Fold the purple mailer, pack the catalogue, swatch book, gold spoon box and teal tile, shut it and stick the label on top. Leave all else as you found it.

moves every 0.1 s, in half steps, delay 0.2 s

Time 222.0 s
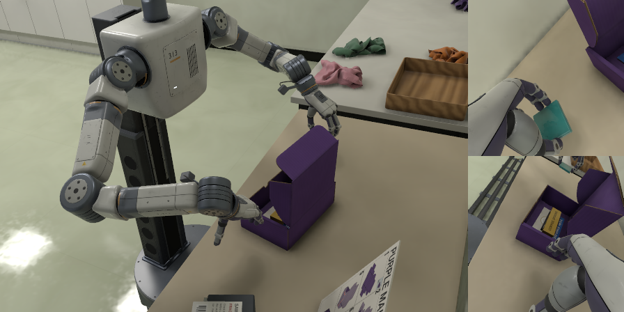C535 R486706465484598508566505575096t515488623i521606624m505606625r487607622l472603603e403671460 L556708572503600498425504566053t515487624i523419625m506419625r490457556l478458551e525681671

L420496423501498502500
L425500420
L429502415
L437504412e491526392
L444508408500498500500e488518392
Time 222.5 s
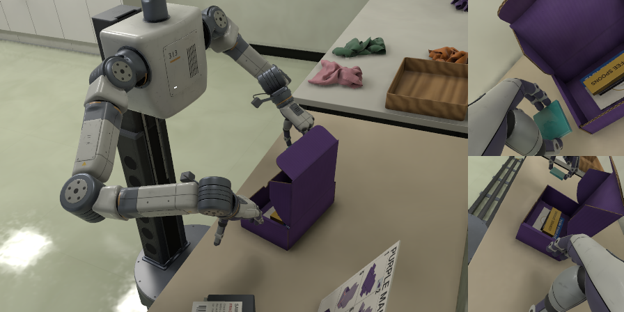C535 R486706465484598508566505575096t515488623i521606624m505606625r487607622l472603603e403671460 L535707552502600498424503565053t515487624i523419625m506419625r490457556l478458551e525695647

L455510403e483512395
L468512397e481504399
L484514396e483496406
L501516412498498501500e488492429
L512514433
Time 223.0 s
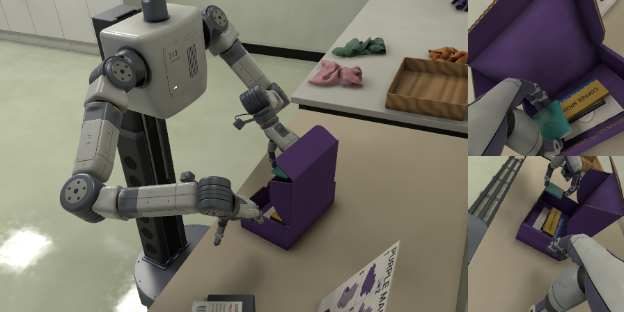C535 R486706465484598508566505575096t515488623i521606624m505606625r487607622l472603603e403671460 L523709527502600499424503564053t515487624i523419625m506419625r490457556l478458551e521699618

L511508465
L505504490
hold
hold
L504532495
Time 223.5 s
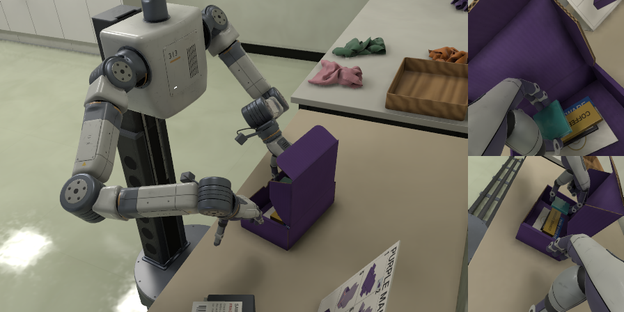C535 R486706465484598508566505575096t515488623i521606624m505606625r487607622l472603603e403671460 L524712515502600498423503564053t515487624i523419625m506419625r490457556l478458551e519697607

L508562490
L505572492
L501558497
L500544500
L501532502
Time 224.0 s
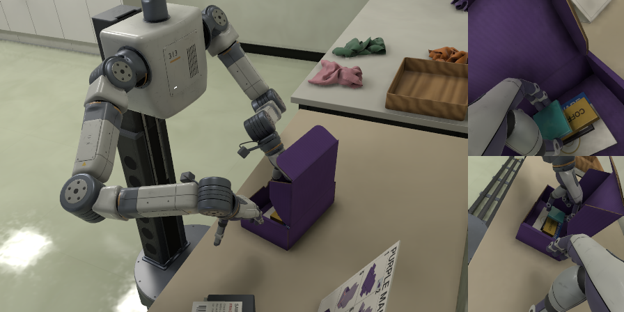C535 R486706465484598508566505575096t515488623i521606624m505606625r487607622l472603603e403671460 L525723513502600498423502564053t515487624i523419625m506419625r490457556l478458551e517700609

L501518502
Lt500487498i500506499m500506499
Lt500495500i500502500m500502500
Lt500501500i500499500m500499500
Lt500503500i500497500m500497500
L500506500502500499500t500505500i500495500m500495500
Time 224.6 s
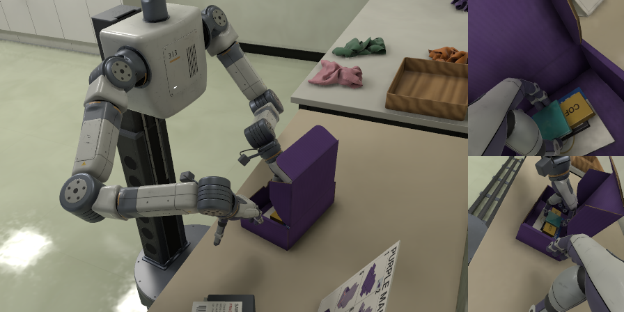C535 R486706465484598508566505575096t515488623i521606624m505606625r487607622l472603603e403671460 L525728513502600498423503564054t515487624i523419625m506419625r490457556l478458551e515701611

Lt500509500i500491500m500491500r500500503l501502502
Lt500507500i500494500m500494500r500501504l501502506
Lt500504500r500502507l500501504
Lr500501504l500501503
Lr500499503l500500502
